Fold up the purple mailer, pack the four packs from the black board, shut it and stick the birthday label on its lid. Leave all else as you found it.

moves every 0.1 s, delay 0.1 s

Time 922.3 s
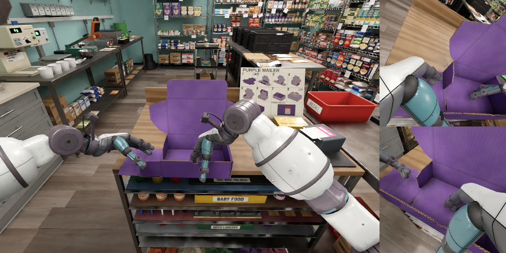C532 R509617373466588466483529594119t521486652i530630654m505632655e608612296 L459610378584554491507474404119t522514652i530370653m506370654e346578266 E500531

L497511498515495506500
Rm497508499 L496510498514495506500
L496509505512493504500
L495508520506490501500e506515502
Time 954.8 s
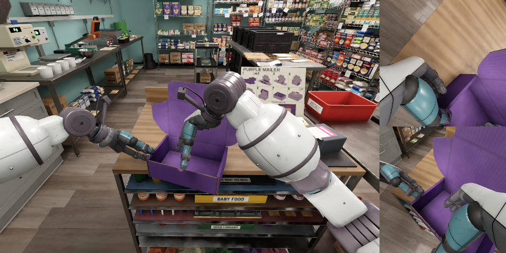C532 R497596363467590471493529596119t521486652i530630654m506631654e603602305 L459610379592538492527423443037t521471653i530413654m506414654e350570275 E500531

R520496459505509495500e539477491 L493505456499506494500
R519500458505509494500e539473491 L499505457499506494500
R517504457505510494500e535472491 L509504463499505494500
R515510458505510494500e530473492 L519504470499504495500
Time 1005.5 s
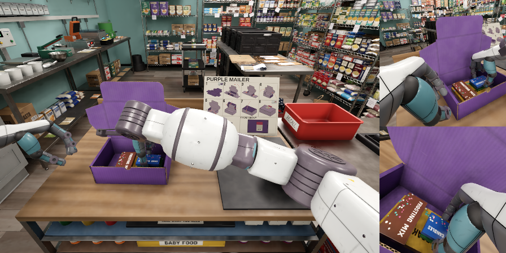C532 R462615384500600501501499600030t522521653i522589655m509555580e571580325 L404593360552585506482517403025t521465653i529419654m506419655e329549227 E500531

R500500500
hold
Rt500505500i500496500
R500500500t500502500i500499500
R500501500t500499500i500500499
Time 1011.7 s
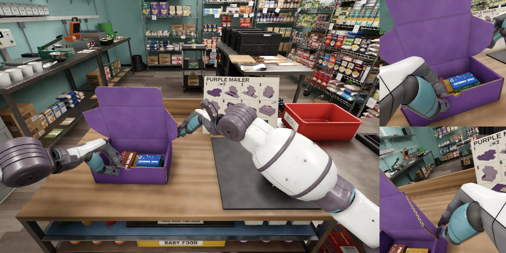C532 R490596393424563515518498598000t521552652i525568655m509554586e612608296 L439611363543589516498519402000t523449652i530432654m506433654e334564246 E500531

R478501485506517501500t502514495i503483494m500500499
R475500490507517501500t502517493i503481492m500500496
R474499495507517501500t501509496i501489496
R473498501507517500500m500500496e455519507
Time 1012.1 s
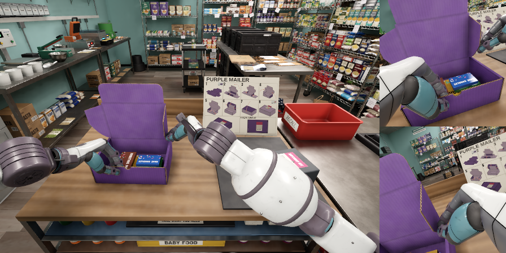C532 R482595389430559540542489590000t521552652i526566655m509554582e599620295 L439611363543589516498519402000t523449652i530432654m506433654e334564246 E500531

R472499506507517499500t503519492i503480491m500501497e452513510
R474499513507517499500t503524490i504475488e450510510
R476500517507517499500i499476489m500501498e449508510
R479502521507518498500i497482491e452504511
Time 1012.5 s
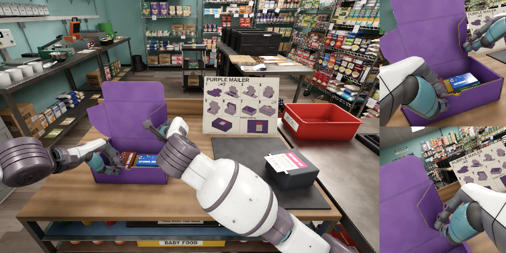C532 R472594394443554561563480576000t514559649i528560653m509555579e579625298 L439611363543589516498519402000t523449652i530432654m506433654e335564246 E500531

R483503524507517497500i502481491
R487503524504511498500t510515495i503485493m500501498
R491503521t510508498i503492497m500501497
R495502513t509501500i502499500m500501497
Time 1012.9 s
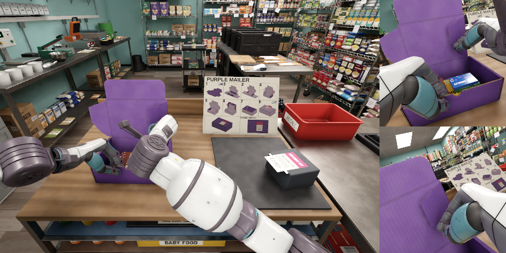C532 R467594403455551573573475563000t512558649i526559653m509557577e566624302 L439611363543589516498519402000t523449652i530432654m506433654e335564246 E500531

Rt508495502i501506502
R499501503i499506502m500499503
Rt506496501m500498506
Rt505497501i500506503m500498507
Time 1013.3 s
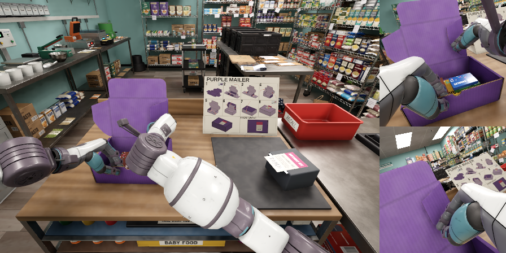C532 R467594404455551573573474563000t514555650i528560653m509556579e565624302 L439611363543589516498519402000t523449652i530432654m506433655e335564246 E500531

Rt505497501m500499505
R500501499499499499500t505497501m500500503
R503499482497495498500i501507502m500500502e514500498
R506498464494491496500e525501495 L500509500t501482493i499513495m500507497
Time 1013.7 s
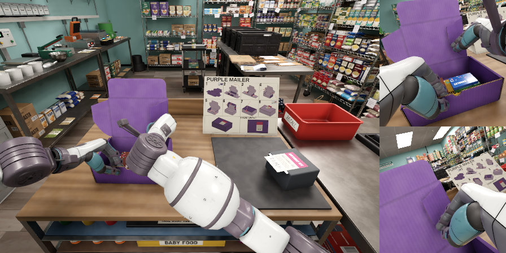C532 R467594400453553571571475566000t515553650i528562654m509555584e567624301 L439611363543589516498519402000t523449652i530432654m506433654e335564246 E500531

R506498458492488495500m500500501e527500494 L500503500t500494498i500504499m500502499
R503499460492487495500t502499500e524498496 L500498501t500501500i501500500m501500500
R500500465491486493500t501495501i500504501m500500502 L500498501i500500499m501500500
R498502469491485492500t501488501i498511501m500500505 Li500499500m500499500
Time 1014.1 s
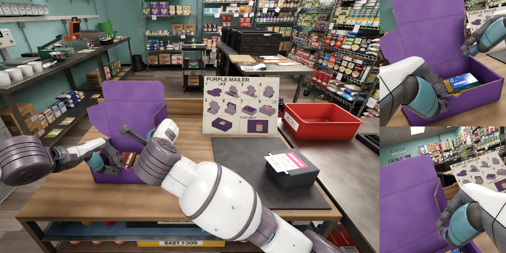C532 R469594382447564555556478580000t518550651i529567656m509555585e577623299 L439610362543589515498518402000t522452653i530431655m507432655e335564246 E500531

R496502473492485492500t501484502i497516501m500500507 Lt500500499
R495503476492485491500i497513500m500500506e514487507 Lt500502499i500497500m500497499
R494504480493485490500t501494501i498506499 Lt500507500i500494500m500492500
R494506483494485489500i498501499 L499497500t499511501i500491500m500490500
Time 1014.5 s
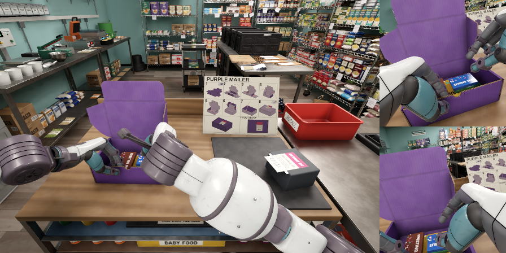C532 R466596371446576537535481592013t519534653i526582656m509554593e583619301 L439610362543589515498518402007t522455652i530427655m506428654e335564246 E500531

R494508485495485488500t501500500 L494481500t499508501i500494500
R494509486496485488500 L486465501
R494509486497485488500e508484509 L473466506
R494510487497486489500i499499500e507485509 L462476512499500500500t500498500i500502500m500502500
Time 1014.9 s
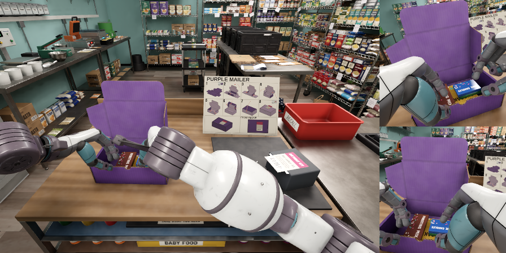C532 R464600363454586521511482598013t520534652i524582656m509555593e586613305 L433599363542589516498518402021t522463653i530421655m506421655e333559243 E500531

R493513493498491493500t501501501e502494504 L457482517499501499500t500495500i500505500m499506500
R492518498e498504497 L457486519498502497500i500505500
R492520501i499499499e497508494 L459490521497502495500t500496501i500505500m500506500
R493519500t501501500i500496499e497509494 L463494522495503492500t500497501i500505500m500506500
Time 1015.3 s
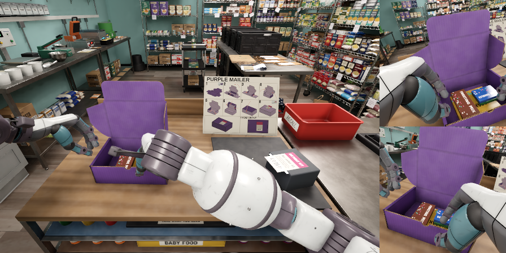C532 R461607361458589516502483598012t521535653i523581655m509555593e586613305 L414592371546588512497515401011t522458653i530427655m506427655e332555239 E500531

R496512500t501504500i501494500e498506497 L466499524494505489500t500496500i500505500m500506500
Rt500505500 L467501526493506487500t500494500i500506500m500506500
Rt500505500i500501500 L468502527493506486500t500494500i500506500
Rt500505500 L470504528493506486500t500494500
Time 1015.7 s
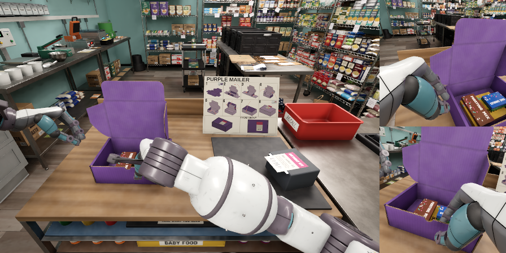C532 R460610361458589516502483598005t521540653i524577655m509555593e586614304 L400591381562578500491507401000t522452654i530433655m506434655e334560247 E500531

Rt500505500 L474504530493505487500t500493497i499505498m500503498
Rt500505500 L479504533494504489500t500492497i499506497m500503498e519516540
Rt500505500 L486504538496503492500t501489496i500508497m500504498e523513546
Rt500505500 L493503543497502495500m500502499e527510548
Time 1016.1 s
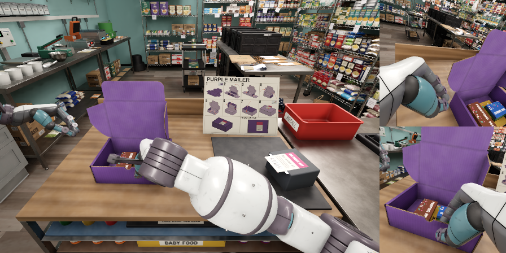C532 R460610362458589517502483598000t522546653i524579655m509555593e586615304 L391592396575566489485501401000t521449653i530435654m506437653e343567264 E500531

Rt500505500 L502505544t501497499i500503499m500499500e529507548
Rt500501500i500498500 L509504544t500498499m500499501e530503545
Rt500506497i501491498m500500498 L518503536i500502499e526501536
Rt500502500i500498500m499500500 L526504527e520502525
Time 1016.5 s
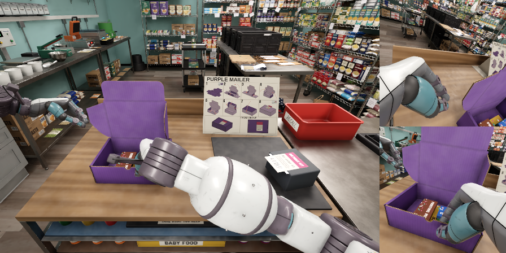C532 R460610361458589516502483598000t522551653i524576655m509555593e586615304 L394594413576563487483500401000t521449653i530435655m505437654e355569283 E500531

Rt500501500i500498500 L534505516e511503513
Rt501508497i502490497m500500498 L538505507e505505506
Rt502519492i503480493m501499496 L526503502e501503500
Rt502522490i504477490 L509501500
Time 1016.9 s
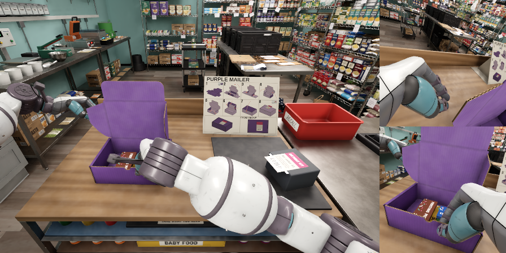C532 R460610361458589516502483599000t522555652i524573654m509554590e585615304 L407596418575564487484499401000t521449653i531435655m505437654e359571287 E500531

Rt502520491i504478491m500500496
Rt502521491i504478491m500500496
Rm500500496
Rm500500496
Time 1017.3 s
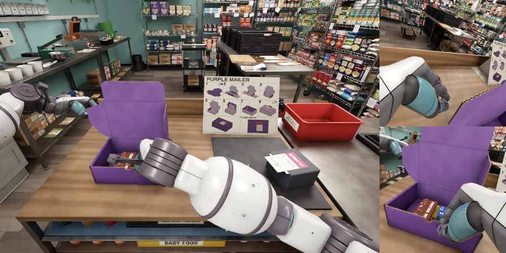C532 R460610361458589516502483599000t522555652i524572654m509554585e586615304 L407596418576564488484500401000t521449653i531435655m505437654e359571287 E500531

hold
R501498500m500500496 L501500500
hold
Rm500501497
